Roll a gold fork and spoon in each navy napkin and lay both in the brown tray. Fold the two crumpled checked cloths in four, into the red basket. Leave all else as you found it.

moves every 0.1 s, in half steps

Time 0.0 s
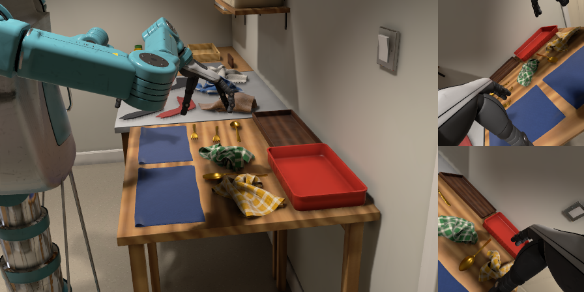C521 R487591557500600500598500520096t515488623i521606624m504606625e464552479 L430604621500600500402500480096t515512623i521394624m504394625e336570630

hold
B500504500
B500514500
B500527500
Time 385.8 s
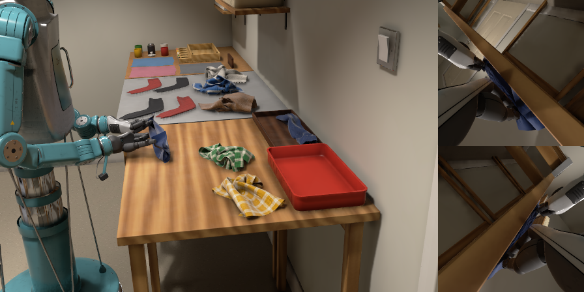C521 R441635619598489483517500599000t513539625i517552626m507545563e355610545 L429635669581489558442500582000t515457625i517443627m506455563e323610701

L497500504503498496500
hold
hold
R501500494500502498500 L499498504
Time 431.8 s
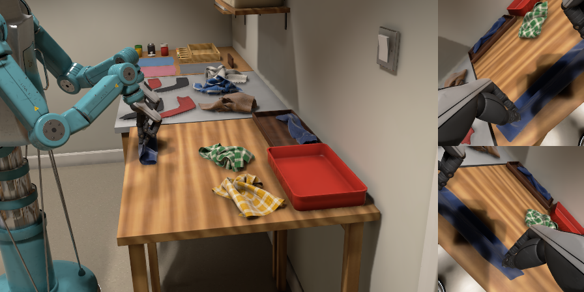C521 R435632613470595494593531519000t514540626i516553626m507545563e382604558 L427633667469595496406469487000t516461626i518448626m506455563e357601701

R518506504498500518500e540476506 L518506504496500518500e539472508
R518506504496500518500e537478510 L518506504498500518500e541470511
R518506504496500518500e536476512 L516506503498500520500e539468508
R516506503496500520500e537472508 L516508503496500520500e538468506
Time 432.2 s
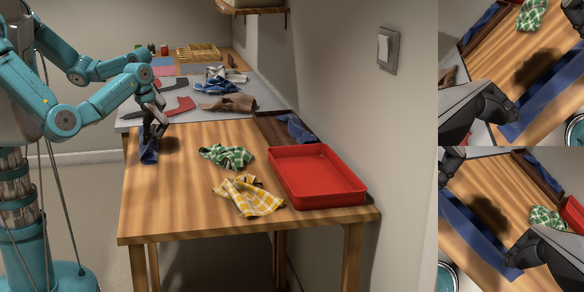C521 R438633614456590491588544518000t514540626i516553626m507545563e390599560 L430634668455589494412455488000t516461626i518448626m506455563e366595703

R514506501496500520500e538470506 L516508503496500518500e536468503
R512508501496500518500e534470505 L514510503496500518500e535468501
R512510502496500518500e533470507 L512510502496500520500e533468497
R512510502498500518500e533468509 L511512504498500520500e534466495
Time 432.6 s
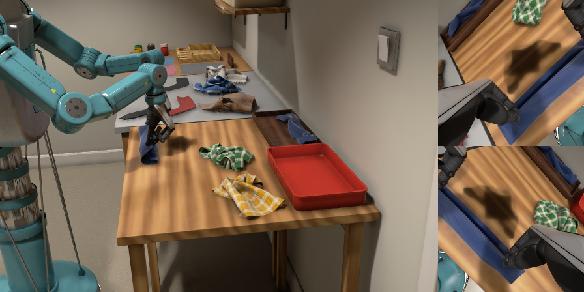C521 R440635614444582489581557516000t514540626i516553626m507545563e398592562 L432636668443582492419442489000t516461626i518448626m506455563e374588703

R514510503498500518500e532468513 L511512504498500518500e533466489
R514510501496500518500e529466516 L514510503498500518500e531470480
R512510502496500520500e528466522 L512512502496500518500
R512510502496500518500e526468524 L510512502496500518500
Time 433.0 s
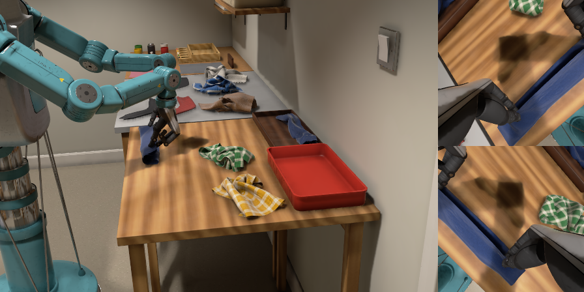C521 R442637615433573487571568515000t514540626i516553626m507545563e405585566 L434639669432573490428431490000t516461626i518448626m506455563e381581698

R508506502498500510500e515480515 L508506502
hold
hold
hold
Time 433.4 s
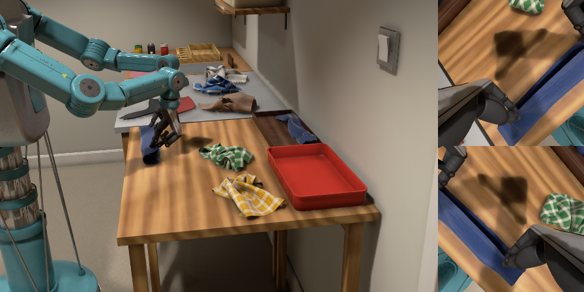C521 R443637615431571486570570514000t514540626i516553626m507545563e407583568 L435639669430571490430429491000t516461626i518448626m506455563e383579695

hold
hold
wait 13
R502502498 L502500502
R506502499t502510497i502491497m500499502 L504500503t500490496i499507497m500500502
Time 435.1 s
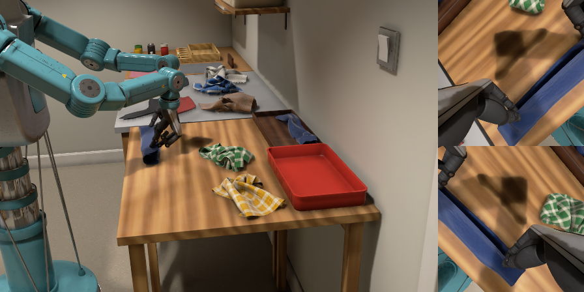C521 R443637615431571486570570514000t514540626i516553626m507545563e407583568 L435639669430571490430430491000t516461626i518448626m506455563e383579695

R508502502t501497499i500503499m500499506 L504500501t500502498i498493500m500501507
R508502502t501488498i499514500m500499510 L504500501t500511499i497484501m500500508
R508502500t501485499i499514499m500499509 L504498501t500512499i498483500m500499507
R508500502t500487499 L504498501i499486499m500500506
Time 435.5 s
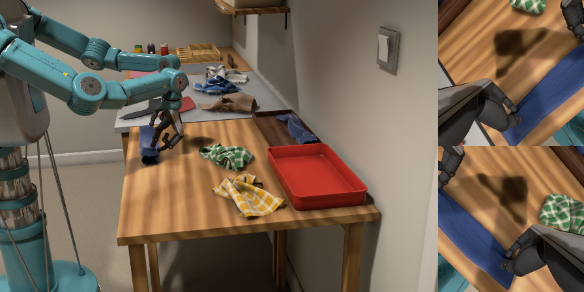C521 R445638615431571486570570514006t515532624i516563626m507544572e407582569 L436639669430571490430430491007t515469625i516438627m506455570e384578695

Rt500493500m500500502 Li500494499m500500502
Rt500498500i500501500m500500501 Lt500502500i500499500m500500501
Lm500501501
Lm500501501
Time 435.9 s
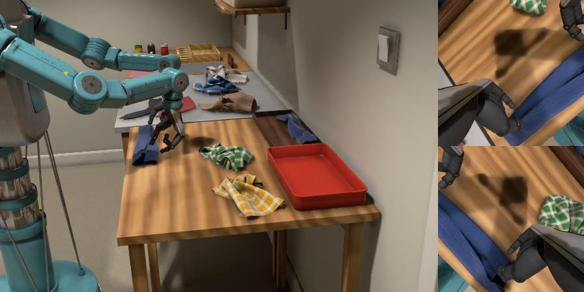C521 R445638615431571486570570514015t515526624i516568625m507543574e408581570 L436639669430571490430430491015t515474624i516432626m506456573e384578694

hold
hold
R506498501501498496500 L506498501501500496500
R512494502502496490500 L510494502502500490500
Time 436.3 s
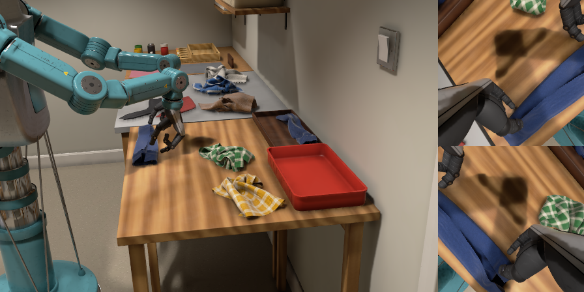C521 R446638615432572486570570515015t515526624i516568625m507543574e408581570 L437638669431572490429430491015t515474624i516433626m506456574e384578695

R513492505502496488500 L510492502504500489500
R509492504502496488500 L508492502502500488500
R505490503502496488500 L505490497502502488500
R501488504502496490500 L501488494502504490500
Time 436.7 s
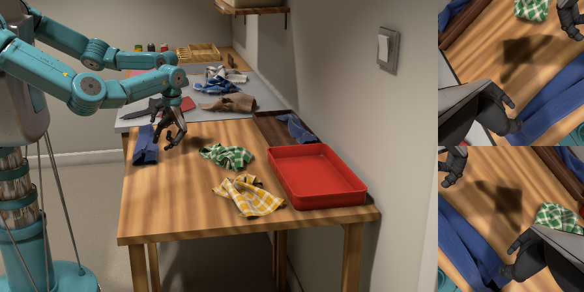C521 R448636616439578486576563518015t515526624i516568625m507543574e407582568 L439637669438578492423437490015t515474624i516433626m506456574e382580698

R499486506502494490500 L499486494500504490500
R497486505504494491500 L499484496500504490500
R497486505504494489500 L499484496501504488500
R499486506502494488500 L497484493502504488500
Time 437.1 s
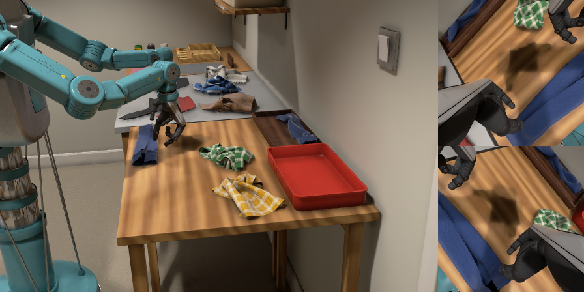C521 R448633617446583485580556523015t515526624i516568625m507543574e406583564 L439634668444583494418444492015t515474624i516433626m506456574e380581701

R499486506502494490500 L497484493502504490500
R499486506504496491500 L497486495500504490500
L499492496
hold
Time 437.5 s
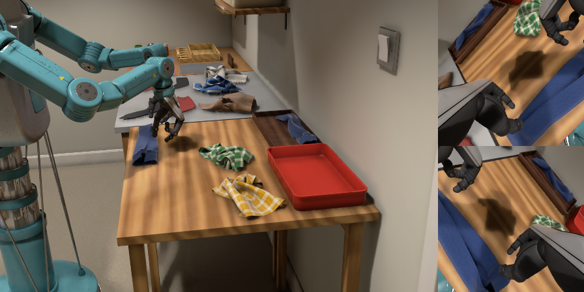C521 R448631619452587485582550527015t515526624i516568625m507543574e406584562 L438631667450587496414450494015t515474624i516433626m506456574e378583703

R500500500
L500500500
R500500500500498500500 L498500498500502498500t500497500i500504500
R497500495 L500500490498512491500t500495500i500507500
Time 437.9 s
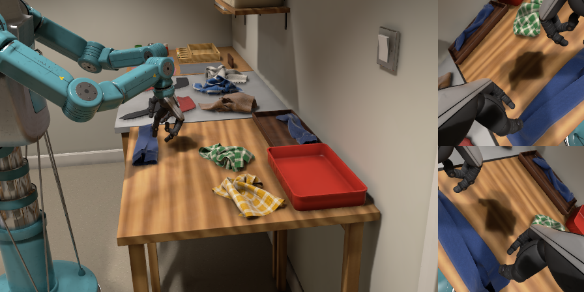C521 R448631618452586485582550527015t515526624i516568625m507543574e406584562 L439631667450587497413450494014t515474624i516433626m506456574e378583703

R494502491502498502500 L500500480495522485500t500495500
R490504488503496505500 L499498473494528480500t500495500i500507500
R492504488 L499500473494528480500t500496500i501507500
R492502490504498503500 L499500473494528480500t500495500i501507500
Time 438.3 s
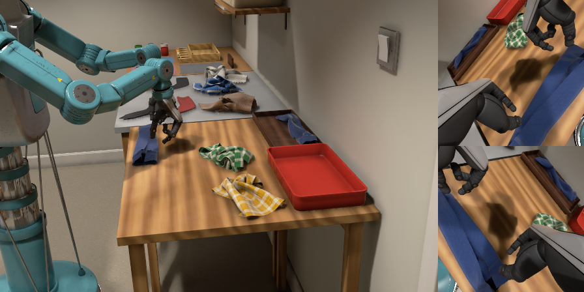C521 R446631616451586485581551529015t515526624i516568625m507543574e405585560 L439631662462592501408462512004t515468624i516442626m506456574e375585705

R492502490504496503500 L501500476494528480500t500495500i501508499
R490504488504496503500 L499500473494526480500t500495500
R490504488504496503500 L499498473494526480500t500495500
R492502490503496505500 L499500475494528480500t500495500
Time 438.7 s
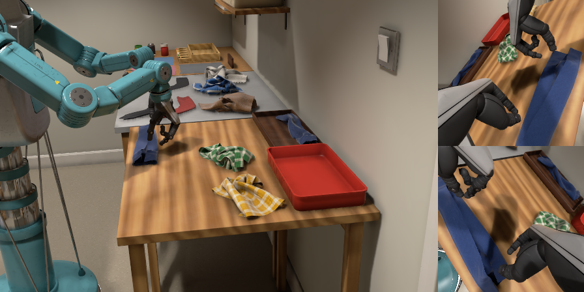C521 R444632614449585486579552533015t515526624i516568625m507543574e404586557 L440631657477597504408477533000t515463625i517449625m506456574e372588707

R492502490 L499500475494528482500t500495500
R492504488502498502500 L499500475494528482500t500497499i500503499
R490504488504496503500 L499500475494528480500t500495498i501505498m500500498
R490502490503496505500 L499502475494526480500m500500497
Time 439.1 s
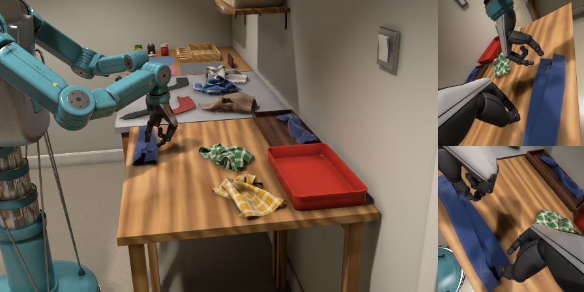C521 R442633612448584487577553536015t515526624i516568625m507543574e403587554 L440631651491600503415491552000t515461625i517449625m506456574e369590709

R492502490 L499502475492526480500m500500497
R492504488502498502500 L500504471489528483500m500500497
R492504488504496503500 L500508469486528489500m500500497
R492502490503496505500 L501510467484528490500
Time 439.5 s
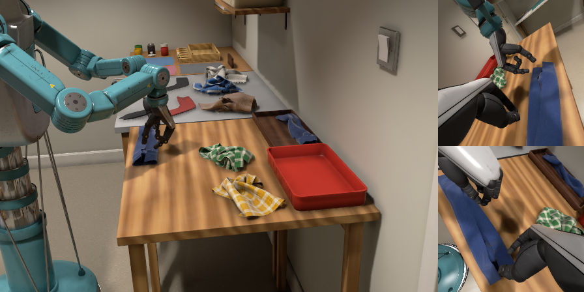C521 R440633609446583487575554539015t515526624i516568625m507543574e401588551 L440632645503600496427505569000t515460624i517449625m506456570e367591710

R492502490503496505500 L499510465484530490500i501504499
R492504488 L499510467484530490500
R490504488504498503500 L501508467484528490500t501497499
R489504492 L501508465484528490500t500497499
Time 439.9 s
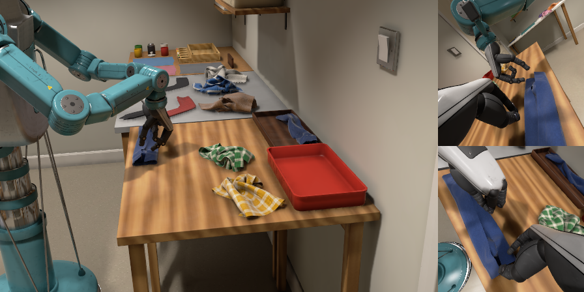C521 R439634607444582487572555541015t515526624i516568625m507543574e400588549 L440634637508598482445519581000t515460624i517449626m506456568e367592708

R489506494 L501510465484528488500
R489508496 L501510467484528488500
R489508496 L501510467484528488500
R489508496 L503510468486530489500i500503499
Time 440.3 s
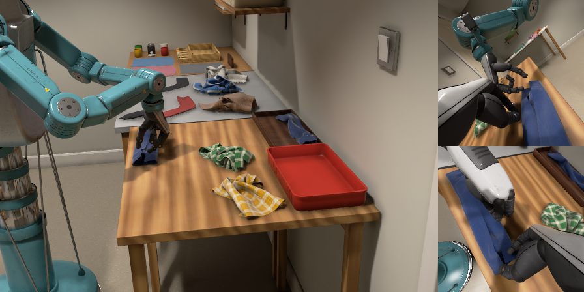C521 R436635606444582488572555542015t515526624i516568625m507543574e399589547 L441636629511594469465533587000t515461624i517449625m506456568e369593703

R491508496 L502510470486528491500
R494504499 L500504480491516494500
L499502494496506497500
hold
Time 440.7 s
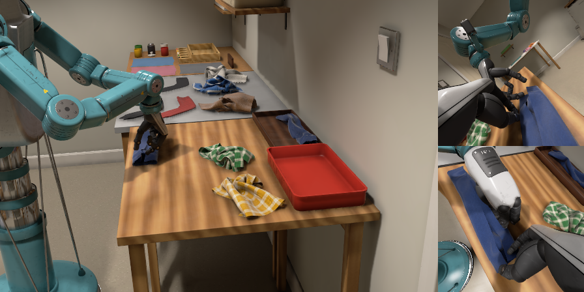C521 R435636605444582488572555542015t515526624i516568625m507543574e398590546 L441637624510591461478541589000t515461624i517449625m506456568e371593697

hold
R496504497 L500504500
R491508496 L500508500
R488508498 L500510500
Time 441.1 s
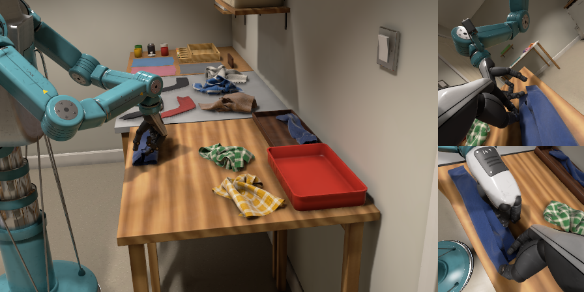C521 R434637605444582488572555542015t515526624i516568625m507543574e397591545 L441638625510591461478541589000t515461624i517449625m506456568e371593697

R490508498 L500510500
R491508496 L500510500
R489506496 L500510500
R489504496 L500510500i501503499
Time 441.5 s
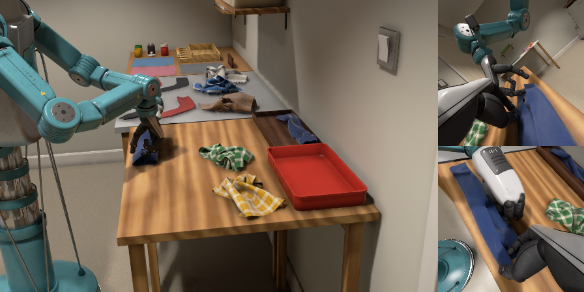C521 R432639604444582488572555542015t515526624i516568625m507543574e395592544 L441640625510591461478541589000t515461624i517449625m506456568e371593696

R488504498 L498510500t501497498
R486504497 L498510498
R488504498 L500508500t500497499i500504499
R493502496 L500506500t501493498i501507497
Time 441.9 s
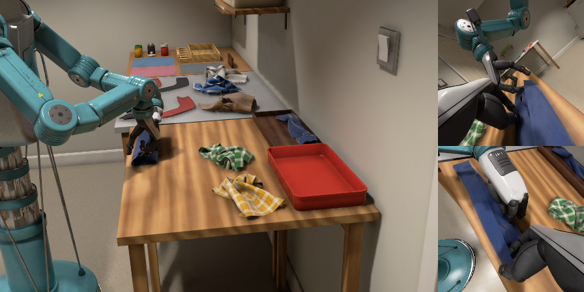C521 R429639604444582488572555542015t515526624i516568625m507543574e394593542 L441642624510591461478541589000t515461624i517449625m506456568e371594695

Lt501489497i502511496m500499498
L500500500m500500497
Li501510496m500500497
Lm500500497
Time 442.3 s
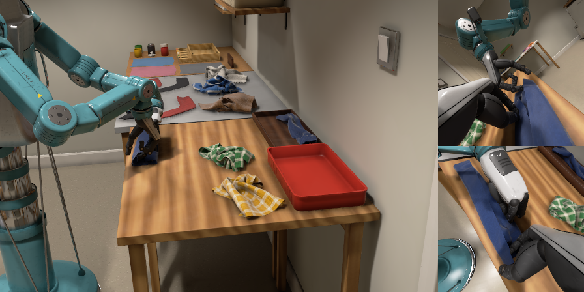C521 R428639603444582488572555542015t515526624i516568625m507543574e393593542 L441642624510591461478541589000t515460624i519450625m506456566e371594694

Lt501490497i500511496
L500502500t501489497m500499498
hold
L500504500
